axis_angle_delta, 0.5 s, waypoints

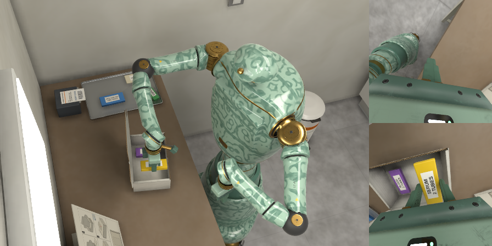R 464 -77 127, 1 0 -100, 45 89 1, 43. L 318 223 150, 1 9 -100, 100 0 1, 0. Base. Camera 936 702 1705, -36 -46 -81, -83 56 5

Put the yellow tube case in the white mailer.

right position: 1.1 -0.5 -1.9; rotation: -0.04 -0.23 0.97 1.0; gripper: 3.7
left position: 0.0 0.0 0.0; rotation: -0.80 0.04 0.59 0.1
